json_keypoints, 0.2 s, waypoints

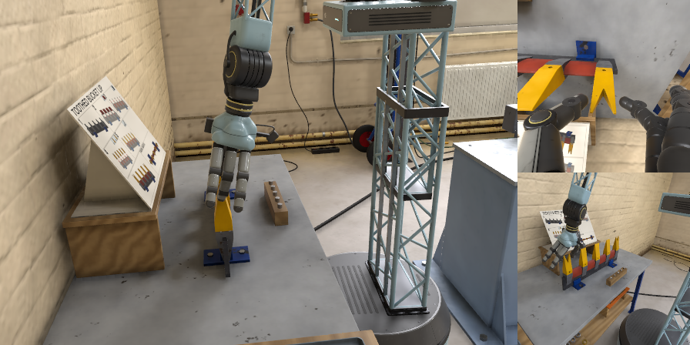R 505 520 236, 27 3 -96, -9 100 1, 54, tips 0 -40 176, 30 114 166, 0 38 178, -30 118 163. Camera 425 1503 660, -1 -93 -37, -100 2 -4
{"arm": {"points": [473.2, 516.7, 351.5, 508.3, 483.3, 235.5, 501.9, 557.3, 236.1], "thumb": [0.0, -39.6, 175.6], "index": [30.3, 113.6, 165.6], "middle": [0.0, 38.1, 178.0], "ring": [-30.3, 118.4, 162.6]}}

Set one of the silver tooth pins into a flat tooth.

{"arm": {"points": [474.4, 516.2, 410.5, 508.7, 481.8, 294.7, 502.3, 555.9, 294.7], "thumb": [0.0, -39.9, 175.6], "index": [30.3, 123.7, 157.5], "middle": [0.0, 39.0, 178.1], "ring": [-30.3, 124.8, 157.4]}}
